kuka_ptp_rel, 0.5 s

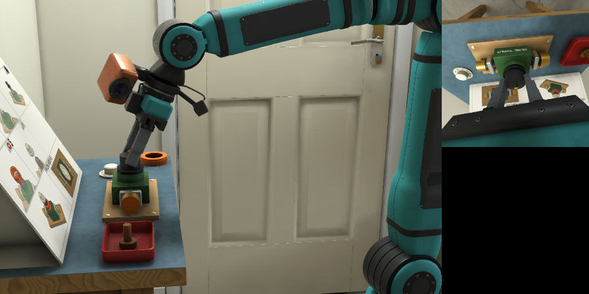R joints -25 -9 110 0 54 0, 599 254 972, 39 19 -90, -43 90 0, 37. Camera 245 1360 1344, 16 -94 -30, -99 -16 0

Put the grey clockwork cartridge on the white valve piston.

PTP_REL {A1 0.01, A2 0.05, A3 0.25, A4 0.01, A5 -0.30, A6 -0.02}
GRIP(26.6)
